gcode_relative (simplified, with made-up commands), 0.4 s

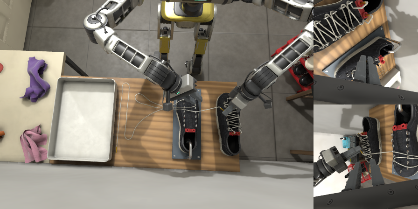R 528 3 1134, 24 71 -67, 21 -71 -68, 20. L 553 145 1045, 43 -32 -84, 63 -56 54, 3. Base. Camera 687 -129 1866, -18 -2 -98, -5 100 -1

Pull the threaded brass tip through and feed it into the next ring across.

T1 G91 G1 X-8.5 Y93.8 Z24.9 A0.3 B0.6 C-0.4 S19.9
T2 G91 G1 X3.9 Y32.8 Z56.5 A1.4 B-12.9 C-32.0 S0.0
